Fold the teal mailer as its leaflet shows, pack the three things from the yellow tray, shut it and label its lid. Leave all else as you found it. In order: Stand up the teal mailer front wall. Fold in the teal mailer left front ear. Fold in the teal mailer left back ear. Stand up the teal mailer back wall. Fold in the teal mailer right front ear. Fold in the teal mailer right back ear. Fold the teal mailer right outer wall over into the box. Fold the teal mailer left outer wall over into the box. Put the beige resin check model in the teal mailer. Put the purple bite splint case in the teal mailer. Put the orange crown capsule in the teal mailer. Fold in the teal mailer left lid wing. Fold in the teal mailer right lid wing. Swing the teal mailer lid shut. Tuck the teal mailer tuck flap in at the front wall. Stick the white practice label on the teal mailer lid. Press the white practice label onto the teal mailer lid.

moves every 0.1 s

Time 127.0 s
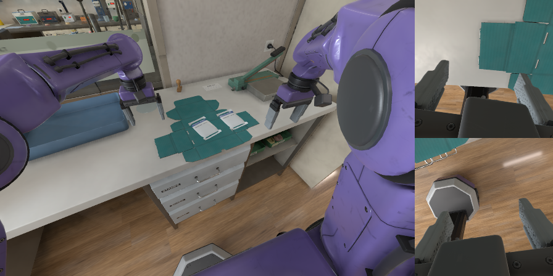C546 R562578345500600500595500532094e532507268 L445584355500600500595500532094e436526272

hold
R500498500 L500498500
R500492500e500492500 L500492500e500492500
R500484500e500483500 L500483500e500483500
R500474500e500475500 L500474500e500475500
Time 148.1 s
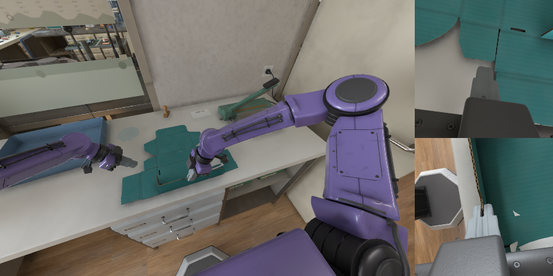C546 R482633322461591488466498594003e577542319 L418637341554582519533499406000e380558255

R504495501497500506500 L501523503
L503515502
R500500499498500502500
hold
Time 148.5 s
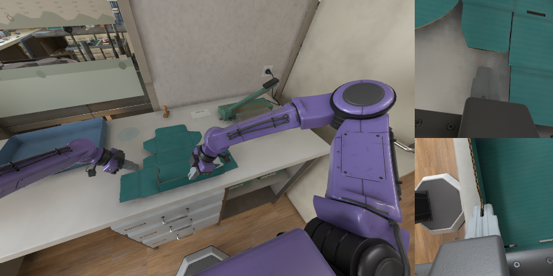C546 R483632323456589486466498594003e580544318 L416645342554582519534500406000e380561258

L500501500
hold
hold
L512500503
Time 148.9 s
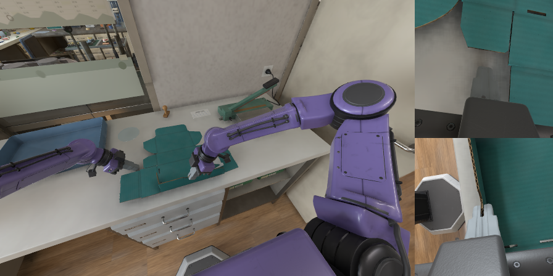C546 R483632323456589486466498594003e581544318 L416645342554582519534500406000e380561258

L522500507
R498503499500500498500 L526497509498500504500
R497506499501500495500 L522492508496500510500
R496508498502500493500 L521484507492500521500
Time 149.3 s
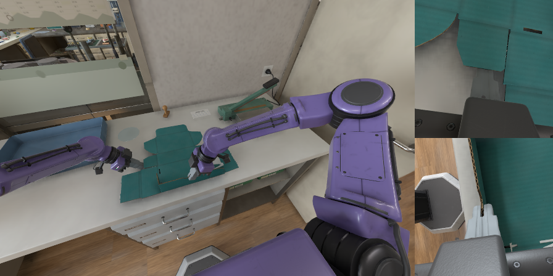C546 R483632323457589486467498594003e578542318 L422645344552583518534500406000e384559262

R494507498502499493500 L524478508489500532500
R496507498502498495500 L532479512486500540500
R499507499 L538485516486500541500
R502507499500498499500 L541499518490500530500e580492540
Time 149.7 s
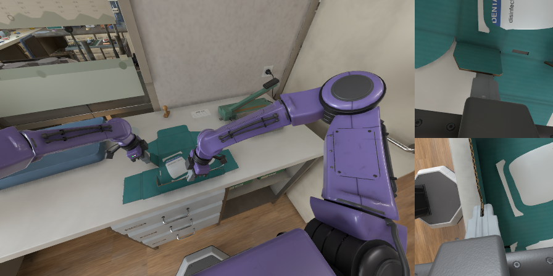C546 R481634323463592489467498594003e573540319 L432638348515599504534499406000e407543275

L538512517495500517500
L527522513
L517524510
L508518506
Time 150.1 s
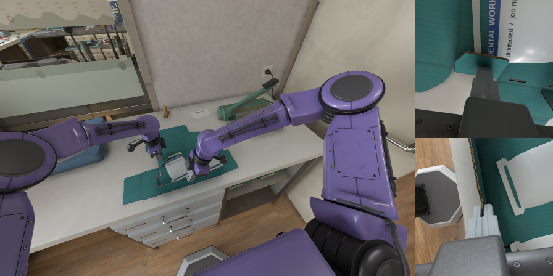C546 R481635323463592489467498594003e572540319 L442643352500600500534500406000e421547283

L503510503500500500540
L500503501500500500540
L499500501500500500540
L499500501500500499540
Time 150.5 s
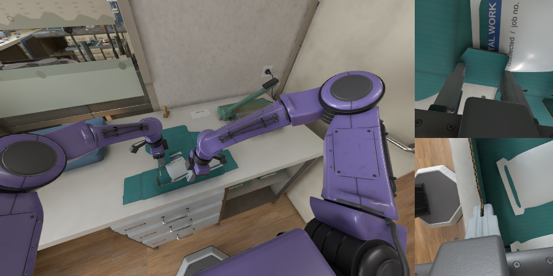C546 R481635323463592490467497594003e572540319 L444646353500600500534500406052e422549284

L499500501500500499534
hold
L499500501500500500500
hold
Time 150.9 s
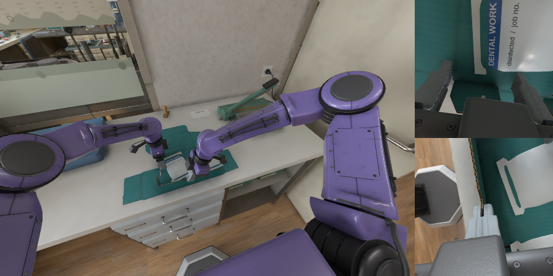C546 R481635323463592489467498594003e572540319 L444646353500600500534500406086e422549284

hold
hold
hold
L498501501
